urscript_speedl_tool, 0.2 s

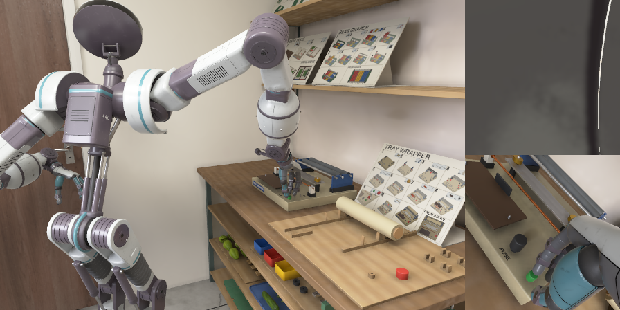R 230 491 1326, 0 100 0, 69 0 72, 17, tips 22 39 154, 34 76 155, 9 76 154. L -773 553 1470, 17 89 -43, -98 19 2, 93, tips 21 -1 153, 30 -115 154, 6 -115 154. Base. Camera 1397, -1 24 97, 100 2 0

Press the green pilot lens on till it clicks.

speedl(in_tool([-0.002, -0.003, 0.023, 0.00, 0.00, 0.00]), a=5) # right
rq_move(220) # right
set_thumb([0.000, 0.000, 0.000]) # right
set_index([0.000, 0.000, 0.000]) # right
set_middle([0.000, 0.000, 0.000]) # right
speedl(in_tool([0.000, 0.000, 0.000, 0.00, 0.00, 0.00]), a=5) # left
rq_move(56) # left
set_thumb([0.000, 0.000, 0.000]) # left
set_index([0.000, 0.000, 0.000]) # left
set_middle([0.000, 0.000, 0.000]) # left
set_base([0.000, 0.000, 0.00])
